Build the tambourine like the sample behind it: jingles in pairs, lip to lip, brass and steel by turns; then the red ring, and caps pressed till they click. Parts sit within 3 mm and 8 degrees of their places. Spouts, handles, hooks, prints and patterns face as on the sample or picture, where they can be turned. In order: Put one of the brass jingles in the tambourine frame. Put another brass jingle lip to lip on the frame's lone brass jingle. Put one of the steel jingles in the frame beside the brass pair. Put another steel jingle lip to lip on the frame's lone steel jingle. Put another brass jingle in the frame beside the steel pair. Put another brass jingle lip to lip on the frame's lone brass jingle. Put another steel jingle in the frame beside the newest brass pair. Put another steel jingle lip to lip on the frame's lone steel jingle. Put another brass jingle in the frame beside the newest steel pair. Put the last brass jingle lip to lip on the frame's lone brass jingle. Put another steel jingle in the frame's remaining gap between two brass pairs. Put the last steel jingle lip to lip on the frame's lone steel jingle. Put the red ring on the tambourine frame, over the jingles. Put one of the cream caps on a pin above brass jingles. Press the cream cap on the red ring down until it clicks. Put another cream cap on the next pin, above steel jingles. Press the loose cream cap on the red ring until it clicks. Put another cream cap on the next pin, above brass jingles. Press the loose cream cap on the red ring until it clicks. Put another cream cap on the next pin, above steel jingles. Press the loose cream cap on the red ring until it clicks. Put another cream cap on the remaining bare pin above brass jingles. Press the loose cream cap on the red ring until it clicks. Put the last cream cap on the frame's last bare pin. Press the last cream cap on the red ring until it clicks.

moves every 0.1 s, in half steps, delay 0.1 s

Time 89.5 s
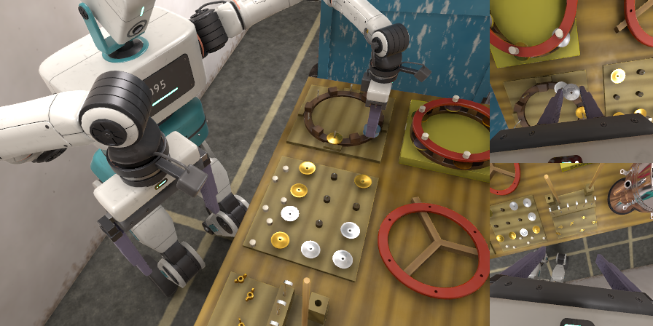C550 R461627322500600500430500428128e388577331 L568687434500600499462499408042e534615502

L508510527
L505510513
hold
hold
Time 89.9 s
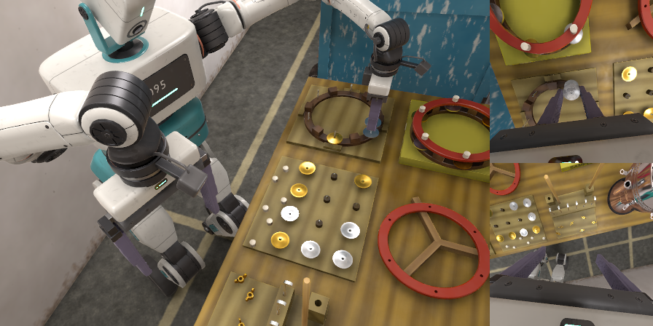C550 R461627322500600500430500428128e388577331 L569689438500600500462500408042e533616504

hold
hold
L499504498
L499508498
L500512500
